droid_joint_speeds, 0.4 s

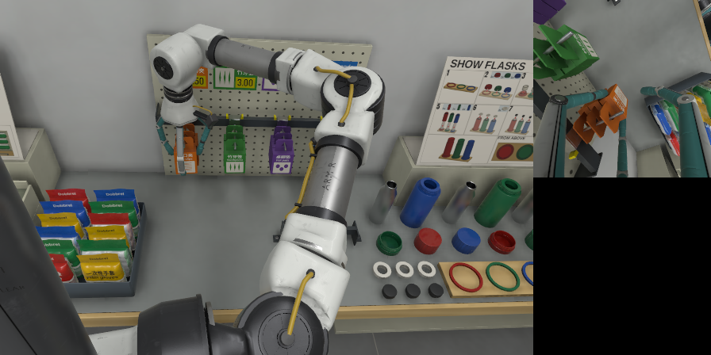R joints 113 35 -111 84 -77 80 114, 610 -131 216, 10 -1 -99, -36 93 -5, 68, tips 0 -38 200, 41 23 200, -31 19 200. Torso joints 348. Base. Camera -147 -108 925, 66 -21 -72, -22 -97 9

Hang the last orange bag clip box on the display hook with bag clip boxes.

[-0.01, 0.00, 0.00, 0.00, 0.00, 0.00, 0.00, 0.70, 0.000, -0.014, 0.001, -0.005, -0.003, 0.000, -0.011, 0.010, 0.001, 0.000, 0.000, 0.000, 0.000]
